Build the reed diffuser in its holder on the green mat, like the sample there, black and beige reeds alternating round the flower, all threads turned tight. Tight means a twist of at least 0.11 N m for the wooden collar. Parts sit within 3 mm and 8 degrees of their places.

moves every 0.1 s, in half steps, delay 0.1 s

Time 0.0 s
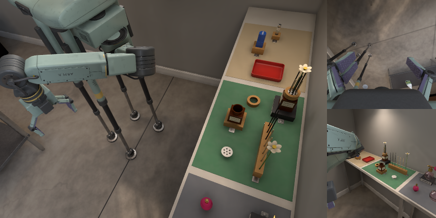C553 R389655359500600500435500424120e468624391

hold
B502502500
B508508499
B517516497
B526524496
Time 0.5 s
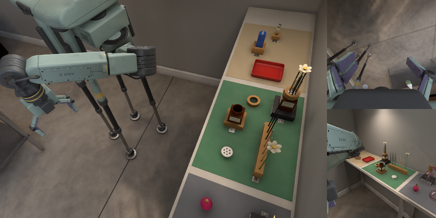C553 R392655359500600500435500424120e472624391

B533530495
B539535495
B542538494
B545541494
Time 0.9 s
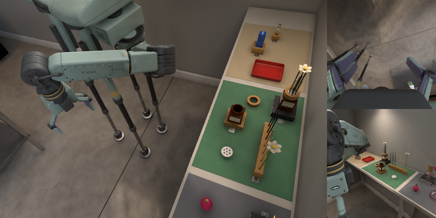C553 R408655359500600500434500425120e485624391

B545541493
B543539494
B539535494
B534531495
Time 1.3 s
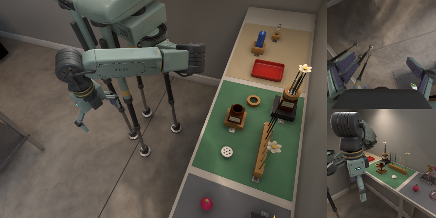C553 R433655360500600500433500426120e513624390

B527525496
B520518497
B511510499
hold
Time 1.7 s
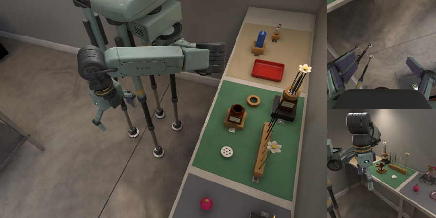C553 R444655360499600500432500427120e523624389

hold
hold
hold
hold
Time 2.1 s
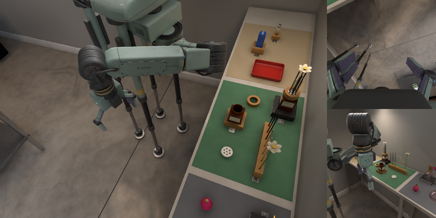C553 R444655360500600500432500427120e524624389

hold
hold
R526502496500500500460
R556504492500498500460
R583506489500498500460
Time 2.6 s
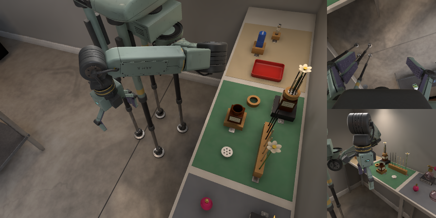C553 R447656359500600500432500427117e528625391

R597506488500498500460
R607506485500496500465
R607506485
R605508486
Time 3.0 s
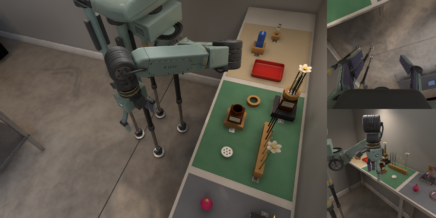C553 R468657357499600500434499425085e543630398

R603508486502498498500
R605506488502496498500e551496560
R607506485e549492566
R605506488500498498500
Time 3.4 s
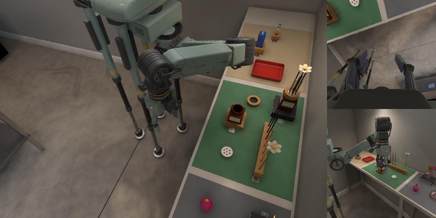C553 R490658354500600500435500424072e554632409

R605508486500496500500e538506551
R603508486e530494556
R603504486e526498548
R605506486500498498500
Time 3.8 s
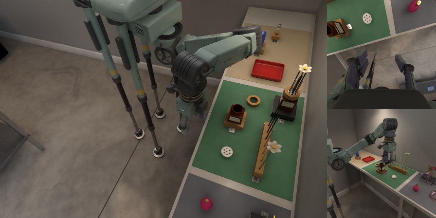C553 R511660351499600500437500423072e561633420

R605508486500496498500e519502537
R589508487e511488537
R571502490e506488528
R540502495
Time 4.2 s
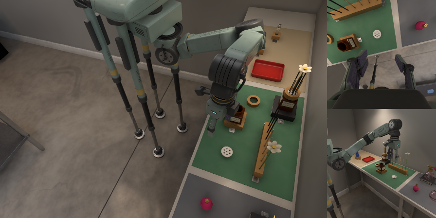C553 R531661349500600500438500422072e564632427

hold
R500500500
hold
R500500500500498500500
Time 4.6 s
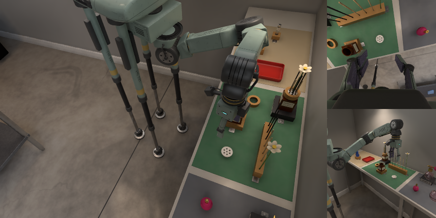C553 R535661348500600500438500422072e564633427

hold
R502512500500500500494
R504532500
R508556499
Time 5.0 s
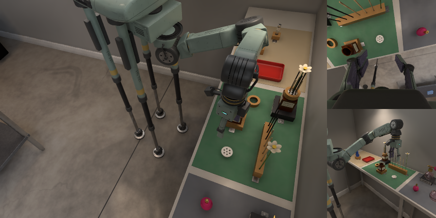C553 R535663348500600500438500421069e565634427

R510574497
R510582497
R512588497
R512588499
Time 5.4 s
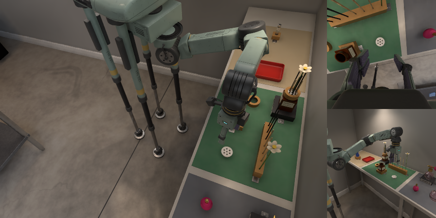C553 R536676348500600500438500421066e568640429

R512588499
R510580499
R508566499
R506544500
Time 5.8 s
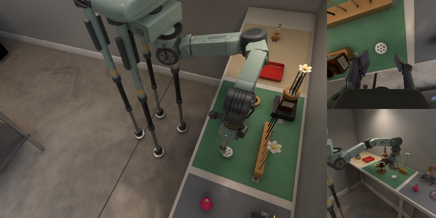C553 R539695348500600500438500421066e572651430

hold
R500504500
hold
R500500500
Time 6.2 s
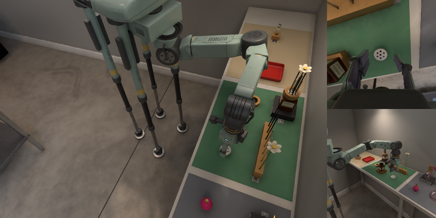C553 R539699348500600500438500421066e572652431

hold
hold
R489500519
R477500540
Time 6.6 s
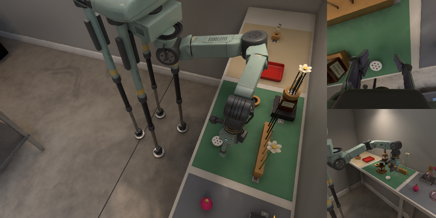C553 R539699348500600500438500421066e572652431

R470498551
R472498546
R480500530
hold
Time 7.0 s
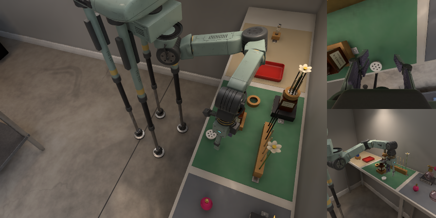C553 R534699356500600500438500421066e574651437

hold
hold
hold
R488500521
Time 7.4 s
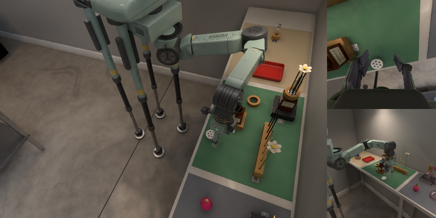C553 R533699358500600500438500421066e574651437

R475500540
R468500551
R470500549
R480500530
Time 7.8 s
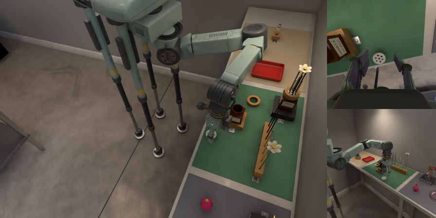C553 R528699366500600500438500421066e575651443

R493500513
hold
R500500500
R500502500
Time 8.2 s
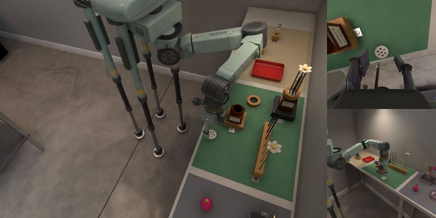C553 R527699368500600500438500421066e575651443

R500510500
R500522498
R500532498
R500536500
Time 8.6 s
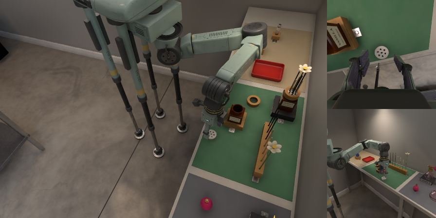C553 R526701368500600500438500421066e575652443

R500532500
R500522500
R500510500
R500504500
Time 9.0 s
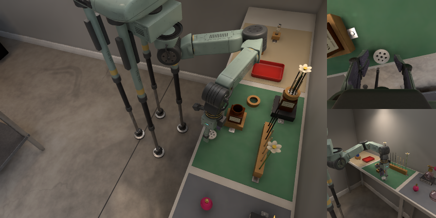C553 R526708368500600500438500421066e576655443

hold
hold
R500500500500500500473
hold
